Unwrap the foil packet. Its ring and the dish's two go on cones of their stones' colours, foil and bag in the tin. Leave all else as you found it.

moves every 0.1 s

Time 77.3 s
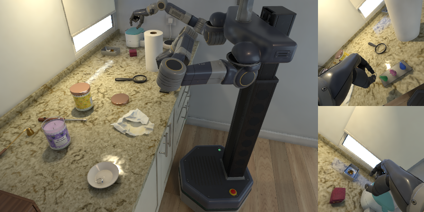C538 R457622634460591509411459520016t515525624i515568625m506544574r490540566l479539560e571621625 L506642506500600500594500467000t515465623i517447624m507455563r490457556l478458551e511599421

L500529498
L501527498501500500500e500512498
L501518499
L501508499
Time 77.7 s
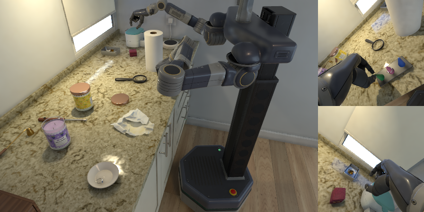C538 R457622634460591509411459520016t515525624i515568625m506544574r490540566l479539560e571621625 L506653506500600500594500467000t515465623i517447624m507455563r490457556l478458551e511604420

hold
hold
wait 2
L501499498
hold
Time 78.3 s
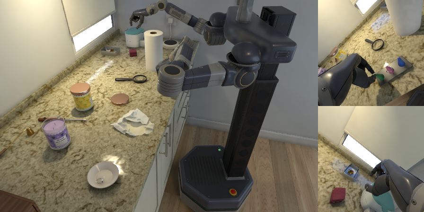C538 R457622634460591509411459520016t515525624i515568625m506544574r490540566l479539560e571621625 L506653506500600501594500467000t515465623i517447624m507455563r490457556l478458551e511604420

hold
hold
Lt500499500i500500499m500500501r500500501l500500501
Lt500502500i499496500m500502503r500501502l500500503
